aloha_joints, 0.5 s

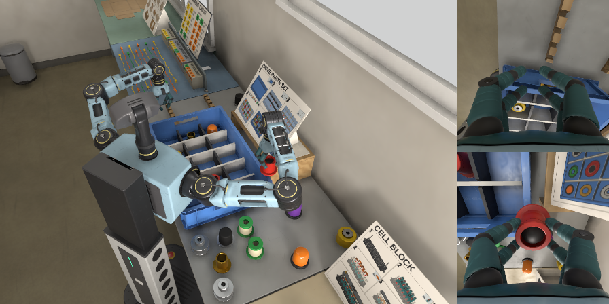R joints 115 74 -96 116 103 -103 78, 404 -314 213, 1 -1 -100, 81 -58 1, 35, tips 19 -25 130, 19 26 131, -19 26 131, -19 -25 130. L joints 111 60 -102 88 -80 96 2, 507 343 189, 0 0 -100, 90 -43 0, 19, tips 19 17 131, 19 -18 131, -19 -17 131, -19 18 131. Torso joints 631. Base. Camera -534 -709 1241, 61 39 -69, 52 -85 -1
[1.935, 1.039, -1.781, 1.528, -1.393, 1.684, 0.038, 0.17, 0.019, 0.017, 0.131, 0.019, -0.018, 0.131, -0.019, -0.017, 0.131, -0.019, 0.018, 0.131, 2.008, 1.291, -1.682, 2.017, 1.802, -1.797, 1.364, 0.31, 0.019, -0.025, 0.130, 0.019, 0.026, 0.131, -0.019, 0.026, 0.131, -0.019, -0.025, 0.130, 0.631, 0.000, 0.000, 0.000]

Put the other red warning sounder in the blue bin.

[1.936, 1.039, -1.780, 1.528, -1.392, 1.684, 0.038, 0.17, 0.019, 0.017, 0.131, 0.019, -0.018, 0.131, -0.019, -0.017, 0.131, -0.019, 0.018, 0.131, 2.012, 0.968, -1.681, 2.170, 1.917, -1.640, 1.819, 0.18, 0.018, -0.006, 0.123, 0.019, -0.005, 0.118, -0.019, -0.005, 0.118, -0.019, 0.004, 0.117, 0.630, 0.000, 0.000, 0.000]
